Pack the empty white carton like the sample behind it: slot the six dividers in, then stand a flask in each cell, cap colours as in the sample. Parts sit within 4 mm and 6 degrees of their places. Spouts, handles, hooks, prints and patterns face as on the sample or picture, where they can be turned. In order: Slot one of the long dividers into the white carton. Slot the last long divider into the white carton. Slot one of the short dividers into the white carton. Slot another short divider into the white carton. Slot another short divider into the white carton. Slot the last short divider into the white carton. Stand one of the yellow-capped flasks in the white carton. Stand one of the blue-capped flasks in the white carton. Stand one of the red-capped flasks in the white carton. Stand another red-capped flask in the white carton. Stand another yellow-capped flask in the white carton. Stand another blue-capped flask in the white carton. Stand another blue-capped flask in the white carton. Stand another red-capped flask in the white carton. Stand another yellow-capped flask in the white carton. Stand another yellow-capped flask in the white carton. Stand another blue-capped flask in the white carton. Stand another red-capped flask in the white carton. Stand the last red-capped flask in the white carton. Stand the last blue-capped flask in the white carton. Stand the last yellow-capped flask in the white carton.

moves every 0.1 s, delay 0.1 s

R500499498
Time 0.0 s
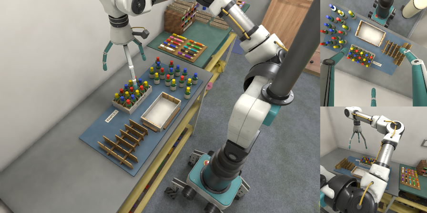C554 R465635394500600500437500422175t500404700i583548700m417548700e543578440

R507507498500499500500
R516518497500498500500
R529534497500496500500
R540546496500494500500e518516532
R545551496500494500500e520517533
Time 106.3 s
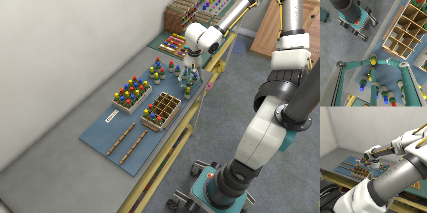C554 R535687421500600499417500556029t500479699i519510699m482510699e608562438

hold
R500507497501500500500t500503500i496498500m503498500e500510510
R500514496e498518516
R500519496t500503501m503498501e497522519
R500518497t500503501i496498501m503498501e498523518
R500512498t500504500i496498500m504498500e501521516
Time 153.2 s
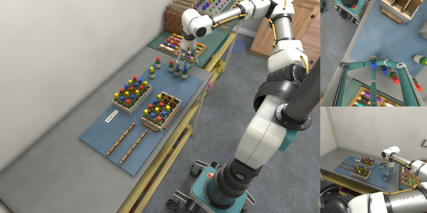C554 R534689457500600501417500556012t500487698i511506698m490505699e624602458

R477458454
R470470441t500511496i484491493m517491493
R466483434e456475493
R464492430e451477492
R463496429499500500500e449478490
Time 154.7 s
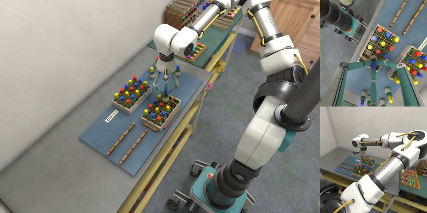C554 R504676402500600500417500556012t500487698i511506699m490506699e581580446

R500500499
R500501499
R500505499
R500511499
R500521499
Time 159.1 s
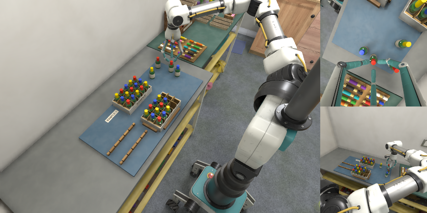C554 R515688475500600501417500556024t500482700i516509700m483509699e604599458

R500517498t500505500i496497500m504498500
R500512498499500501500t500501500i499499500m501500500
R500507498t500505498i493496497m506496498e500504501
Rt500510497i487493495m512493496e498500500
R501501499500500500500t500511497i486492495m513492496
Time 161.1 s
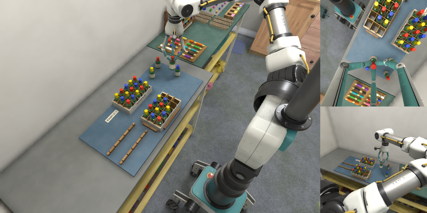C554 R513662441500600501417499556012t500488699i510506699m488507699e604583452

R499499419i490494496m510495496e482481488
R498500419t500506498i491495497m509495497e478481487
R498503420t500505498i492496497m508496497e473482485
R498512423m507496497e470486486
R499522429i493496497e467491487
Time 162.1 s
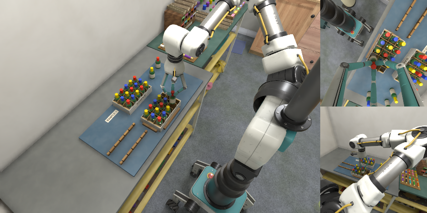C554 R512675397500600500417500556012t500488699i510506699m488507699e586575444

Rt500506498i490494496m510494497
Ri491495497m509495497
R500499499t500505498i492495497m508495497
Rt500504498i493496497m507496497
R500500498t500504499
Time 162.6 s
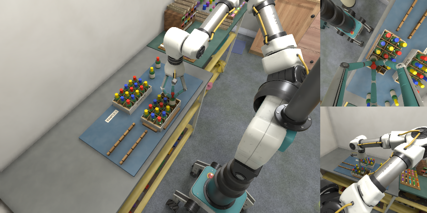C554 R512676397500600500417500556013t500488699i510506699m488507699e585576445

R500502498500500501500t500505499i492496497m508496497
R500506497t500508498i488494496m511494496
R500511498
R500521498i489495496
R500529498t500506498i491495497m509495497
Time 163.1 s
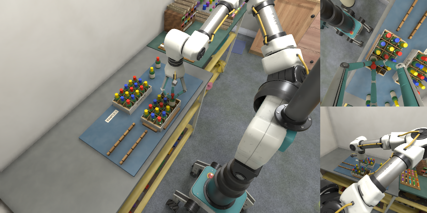C554 R512678397499600500417500556012t500488699i510506699m488507699e585577445

R500534498t500505498i492496497m508496497
R500534498m507496497e490515505
R500526499t500504499i493496498m507496498
R500519499t500505498i492496497m508495497
Rt500506498i491495496m509495497
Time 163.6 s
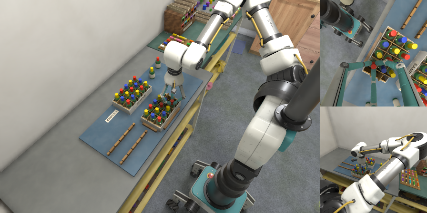C554 R512690397500600500417500556013t500487699i510506699m488507699e580582446

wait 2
Rt500507498i490495496m510494496
Ri489495496m511494496
hold
Rt500506498i492496497m509496497
Rt500502499i497499499m503498499
Rt500499500i501500500m499500500
R500498498t500499500i501501500m499501500
R500497498t500498500i502501500m498501500
R500491498t500498500i502501500m498501500
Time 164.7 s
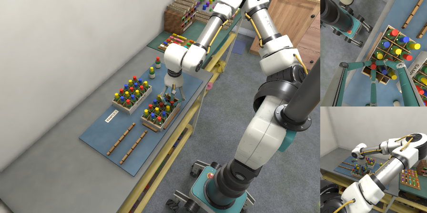C554 R512692397499600500417499556016t500486699i512507699m486508699e580583447

R500484501t500495500i506503500m495503500
R497479517t500495500m497502500
R493478535t500496500i504503500m498501500
R489483554e526507512
R486489566e524511513
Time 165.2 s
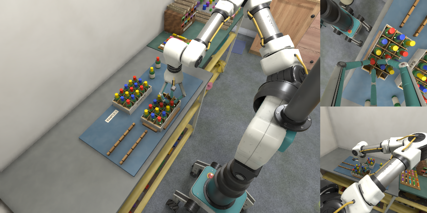C554 R511686402499600500417499556028t500480699i518510699m482510699e585582448

R485494573t500499500m499501500e521514513
R485497576e516516512
R485498577e511516510
R484499577
R485499577
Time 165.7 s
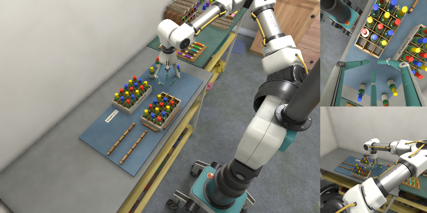C554 R506684427499600499417500556030t500479699i518511699m481511699e591586452

R484499577501500500500
R485499577e492514504
R484499577
R485499577
R485500575
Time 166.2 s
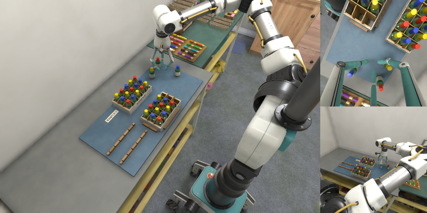C554 R500685457500600499417500556030t500479699i518511699m481511699e590592454

R486503567
R489505556502500500500
R493505537
hold
R499500507501500500500
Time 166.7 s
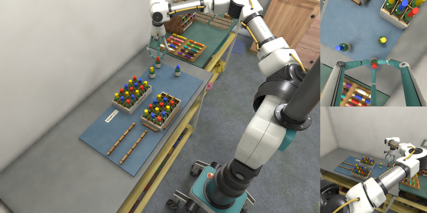C554 R495686481500600499417500556030t500479699i518511699m481511699e582599454

hold
hold
hold
R499506498t500501500i498499500m502499500e495502499
R499513498t500503500i496498500m503498500
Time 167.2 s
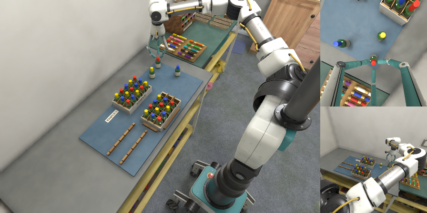C554 R495687484500600500417500556030t500479699i518511699m481511699e581599454

R499518498m503498500
R500517499t500503500i496498500m503498500
R501512499t500503500i497497500m503498500
R501507498t500503500i497498500m503498500
R501503498t500503500m503498500
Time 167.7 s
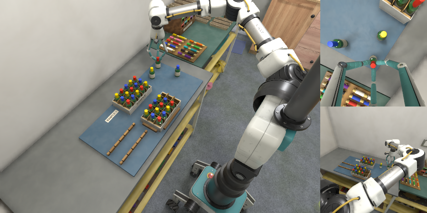C554 R494692484500600500417500556020t500483699i513508699m486508699e580601454

Rt500501500i498499500
Rt500506498i490494497m509495497
R500497498t500512496i483490493m516491493
R500486498t500515494i481489491m519489491
R501472496t500514495i483490492m518490492
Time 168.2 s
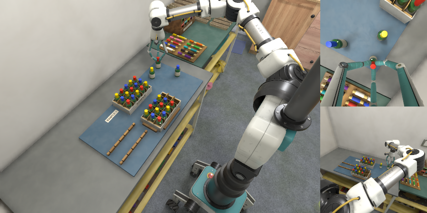C554 R494693484500600500417500556012t500486698i510506699m489506699e581602455

R502457486m517490493
R504451473i483489492e511475495
R505456455i482489492
R506467442
R508481432
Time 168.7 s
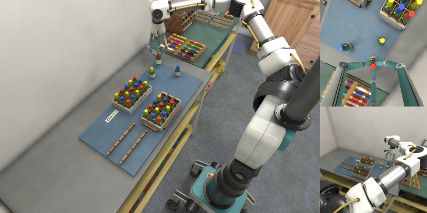C554 R495680478500600500417500556012t500487698i509506699m489506698e584595453

R509490428e512484497
R509495426e509485496
R509497425e505485495
R509498425e501486494
R509499425e497487493
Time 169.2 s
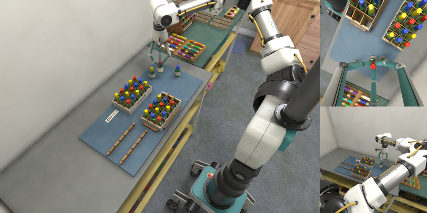C554 R498676449500600501417499556012t500487698i509506699m489506698e589586451

R508499425e495487492
R509499427e492487491
R508499433
R507499444
R505499461i483488491m518489492
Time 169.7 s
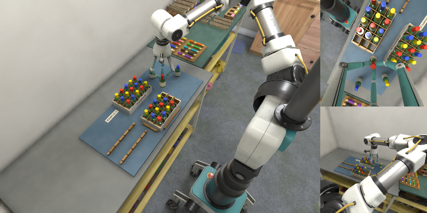C554 R500676425500600501417499556012t500487698i509506699m489506698e586581448

hold
hold
hold
hold
hold
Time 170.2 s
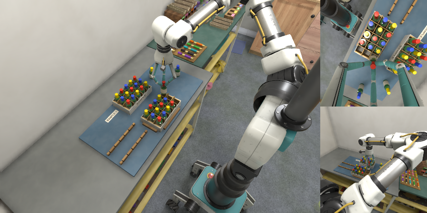C554 R501676415500600500417500556011t500487698i509505698m489506698e584580447

R499500499
R499502500
R499507500
R499512499
R500521499
R500530498e492513504
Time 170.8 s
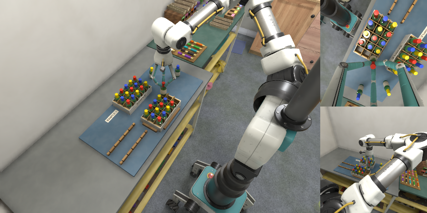C554 R501679416500600500417500556011t500487698i509505698m489506698e583581447

R500534498e492515505
R500533498e492513504
R500526498
R500518498
R501510498
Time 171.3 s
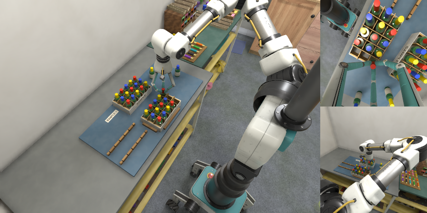C554 R501690416500600500417500556011t500487698i509505698m489506698e581585448

R501505499
R500501499
hold
hold
Rt500510497i487491495m513491495
R500497498t500503499i496497498m504497498
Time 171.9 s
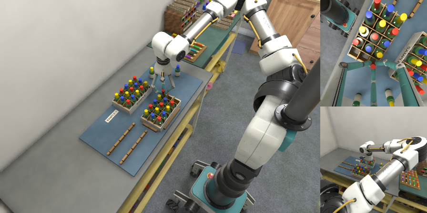C554 R501692416500600500417500556012t500486698i509505698m489506698e580586449

Rt500499500i501500500m500501500
R500496499t500499500i501501500m499501500
R500491499t500499500i501501500m499501500
R502484502t500498500i501501500m498501500
R508479516t500496500i503501500m497502500
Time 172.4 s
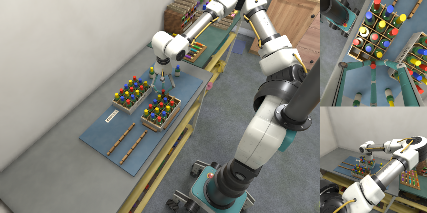C554 R501691416500600500417500556017t500484698i511507699m487507699e580586449

R517478533
R525483551t500499500m498501500e544504514
R530488563i504502500m498501500e551509516
R533494569t500499500i504503500m498501500e551512515
R534497572t500498501m498501501e550516514
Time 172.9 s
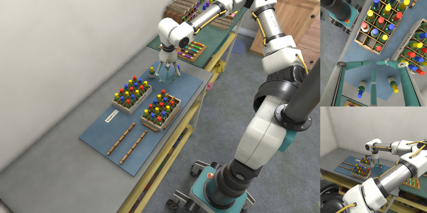C554 R509685433500600500417500556026t500481698i517509699m483510699e596587453

R535499573e547517512
R534500571
R531504564
R526506554
R518506536
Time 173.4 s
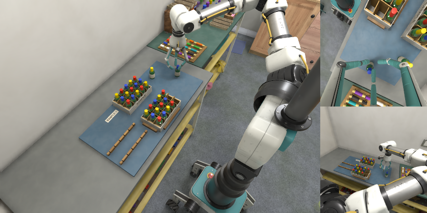C554 R521685458500600499417500556029t500479699i518511699m482510700e610592456

R510503520
hold
hold
hold
hold
R500506498t500502500i499499501m503498500
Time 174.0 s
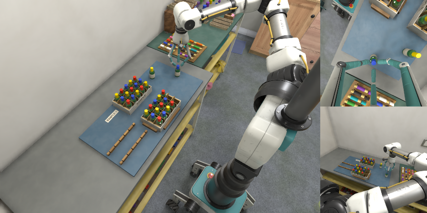C554 R524687465500600500417500556029t500479699i518511699m482510700e614595457

R500514498t500505500i497498501m505497500
R500518498i496498500m505497500
R500518499t500505500i495497500m504498500
R500512498t500502500i496498499m504498499
R500507499t500507497i490494496m510494496
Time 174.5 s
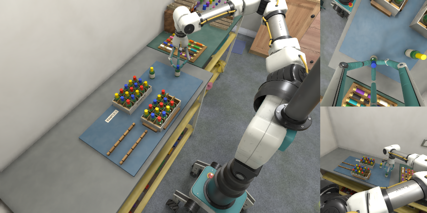C554 R524692465500600500417500556017t500485699i513508700m488507700e613597458

Rt500511496i486492494m514492494
Rt500509497i489493496m512493496
Rt500512496i484491494m517491493
R500498498t500515495i481489492m519489492
R500485498m519489492
R500469498
R500447498
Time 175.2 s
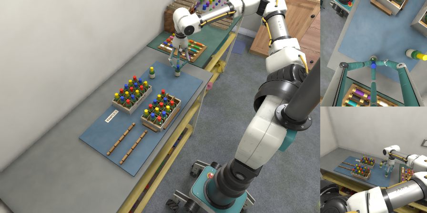C554 R524692465500600500417500556012t500487698i511507698m490506699e614597458

R500433496
R497430484e503476491
R493435468t500514496i483489493e496472489
R488451449e489472489
R484467435e483474489
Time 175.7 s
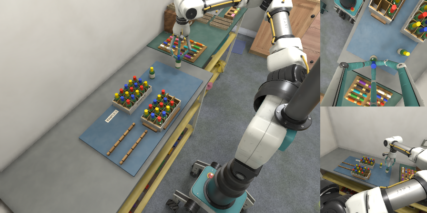C554 R523671462500600500417500556012t500488698i511507698m490506698e615590456

R482482427t500513495i483490493m517490493e477478490
R481492423t500511496i485491494m515491494e472481490
R480497421i486491494m514491494e469481489
R480501421t500510497i486491495e467482488
R481509423e462485487
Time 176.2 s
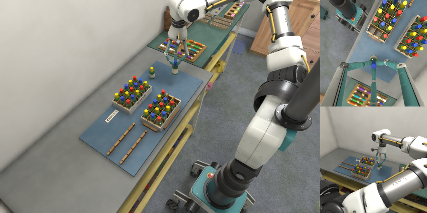C554 R516663437500600501417500556012t500487698i511507698m490506699e606581451

R483519428e461490488
R487531444t500510497i487492495m513492495e465499493
R491537462t500509497i488492495m512492495e472507498
R496531479i489493495e484509502
Ri489493496m511493496
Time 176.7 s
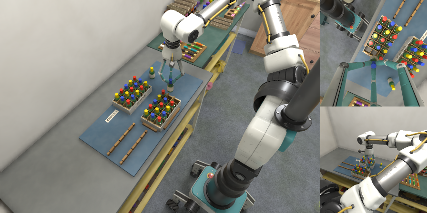C554 R510671412501600501417500556012t500487699i511507699m490506699e591576447

Rt500508497
hold
hold
hold
R500500500t500509497i488493495m512492495
R499501500
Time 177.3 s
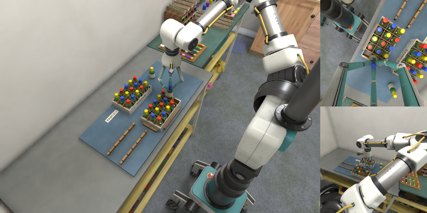C554 R509676410500600500417500556012t500487699i511507699m490506699e589578447

R499505500i488492495
R499511500m513492495
R500521499
R500530499
R500534498
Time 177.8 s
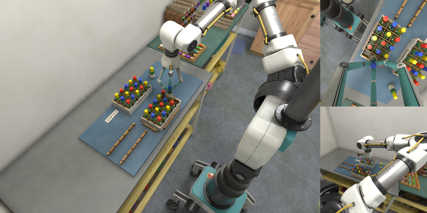C554 R509680411500600500417500556012t500487699i511506699m490506699e588581448

R500533498e492514505
R501526498
R501518498
R500510499
hold
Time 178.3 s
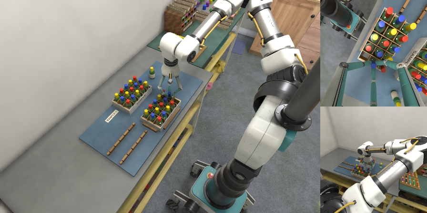C554 R509691411500600500417500556012t500487699i511506699m490506699e585584449

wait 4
Rt500507498i490495496m509494496
R500499498t500502499i497498499m503498499
Rt500499500i501500500m499500500
R500497498t500499500i501501500m499501500
R501491499t500499500i502501500m499501500
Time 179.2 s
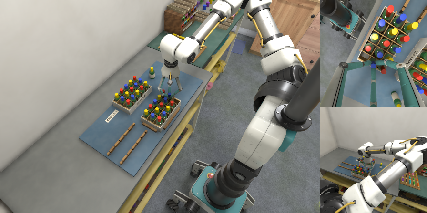C554 R509692411500600500417500556014t500485699i512506699m489506699e585585449

R499484501t500498500i502501500m498501500
R494479512t500495500i505503500m494503500
R487479526t500495500m494504500
R480484542t500496500e505505504
R474489553t500499500e500508504
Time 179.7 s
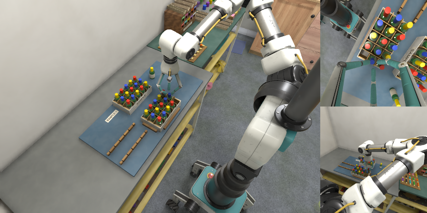C554 R508687413500600500417500556026t500480699i517509699m484509699e586584449

R472494558e496511504
R470497560e493513504
R471498561e487515503
R470498562e485515502
R471499561e482516501
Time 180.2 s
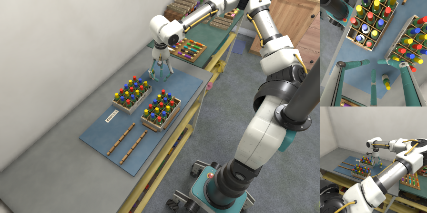C554 R498685435500600499417501556029t500479699i518510699m482511699e585587451

R471501560e478518500
R475504553e479517499
R479506543
R487505528
hold
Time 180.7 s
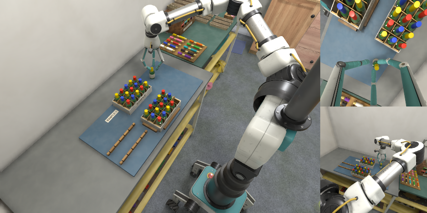C554 R487686457500600499417501556029t500479699i518510699m482511699e577593450

R497500505
hold
hold
hold
R500506499t500501500i498499500m502499500
R500514498t500503500i496498500m504498500
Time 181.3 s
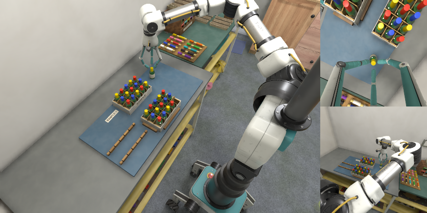C554 R485687461500600500417500556029t500479699i518510699m482511699e575594450

R500518498
R500518499t500503500i496498500m504498500
R500512499t500503500i497498500m503498500
Rt500503500m503498500
R501503498t500503500
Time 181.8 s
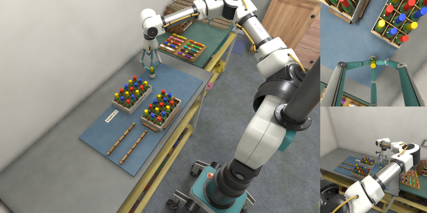C554 R485693461500600500417500556017t500484699i512507699m488507699e575598451

Rt500501500i497498499m503498499
Rt500506498i491495497m509495497
R500497499t500508497i488493495m512493495
R500485499t500509497i487493495m513492495
R500468499t500509497i487493495e502489497
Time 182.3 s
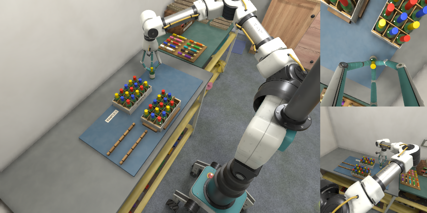C554 R485693461500600500417500556013t500486698i510506699m490506699e575598451

R500447498m513492495e505479494
R502434496t500510497e504474492
R506428488t500511496i486492494m514491494e510469491
R513432477t500512496i483491493m516490493e515469492
R522446462t500513495i482490492m518489492e524471495
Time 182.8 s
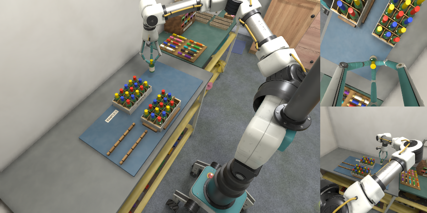C554 R486676460500600500417500556012t500486698i510506698m490506699e577590449

R530462448e530475498
R536478438e532480500
R539489433i482489492m518488492e532483500
R540495431e529485499
R541498430e526486498
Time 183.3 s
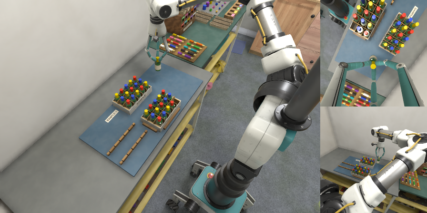C554 R497662440500600501417499556012t500487698i510506698m490506699e590579448

R540500430e523487497
R540504430e519488497
R538514433e513491497
R535524439e506496499
R526536455e499503502
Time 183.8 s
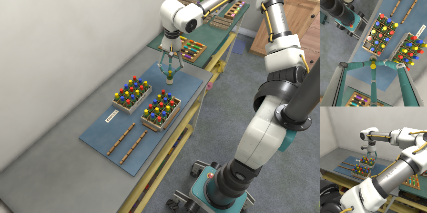C554 R512664414499600501417499556012t500486698i510505698m490506699e596573446

R517540471
R508532485
R503519493
hold
hold
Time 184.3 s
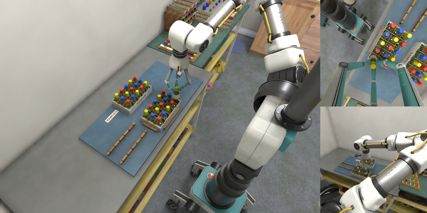C554 R517675405500600500417500556012t500486698i510505698m490506699e594575446

hold
hold
R500500499
R499502499500500501500
R499507500
R500512499
